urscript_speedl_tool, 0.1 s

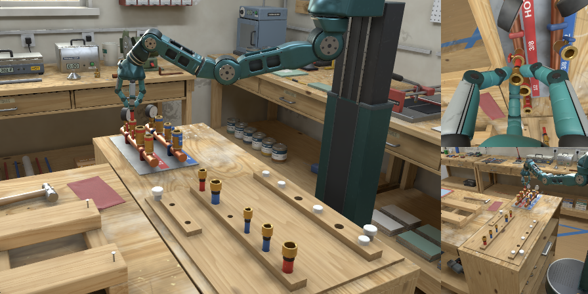R -304 424 1447, -7 100 0, 97 7 -23, 13, tips 0 -12 151, 15 9 151, -12 7 151. Base. Camera 594, 1 37 93, 100 -3 0

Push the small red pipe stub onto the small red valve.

speedl(in_tool([0.001, 0.001, 0.004, 0.00, 0.00, 0.00]), a=5)
rq_move(207)
set_thumb([0.000, -0.086, 0.087])
set_index([0.091, 0.053, 0.118])
set_middle([-0.094, 0.057, 0.136])
set_base([0.000, 0.000, 0.00])
